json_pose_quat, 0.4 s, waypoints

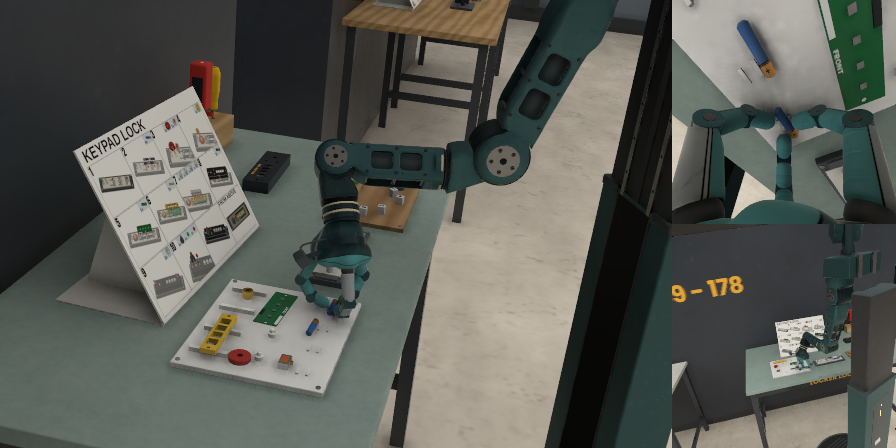R 431 3 12, 0 0 -100, 10 -99 0, 22, tips 0 -20 137, 16 9 137, -17 10 136. Base. Camera 741 1282 744, -21 -89 -40, -98 19 9
{"arm": {"position": [0.431, 0.003, 0.012], "rotation": [0.001, 0.999, 0.052, -0.001], "gripper": 0.022, "thumb": [0.000, -0.020, 0.137], "index": [0.016, 0.009, 0.137], "middle": [-0.017, 0.010, 0.136]}, "base": [0.000, 0.000, 0.000]}

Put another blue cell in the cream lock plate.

{"arm": {"position": [0.431, 0.003, 0.013], "gripper": 0.014, "thumb": [0.000, -0.017, 0.136], "index": [0.013, 0.007, 0.136], "middle": [-0.014, 0.008, 0.135]}}
